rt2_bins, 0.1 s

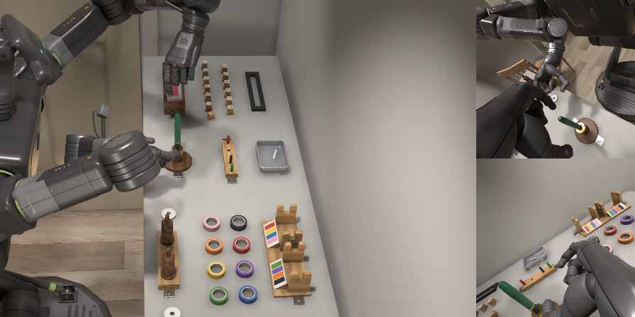R 410 67 133, 53 74 -42, 81 -59 0, 35, tips 15 12 113, 15 82 115, 6 43 74, -10 40 66, -21 39 60. L 442 197 229, 0 0 -100, 46 89 0, 40, tips 15 -9 124, 15 -85 125, 7 -44 75, -10 -40 66, -21 -39 60. Base. Camera 407 -1275 1343, 10 73 -68, 99 -8 6

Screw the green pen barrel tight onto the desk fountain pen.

0 128 128 129 126 129 126 143 128 128 128 128 130 128 128 128 128 128 128 128 128 128 128 128 129 129 127 127 130 135 128 128 128 128 128 128 128 128 128 128 128 128 128 128 128 128 128 128
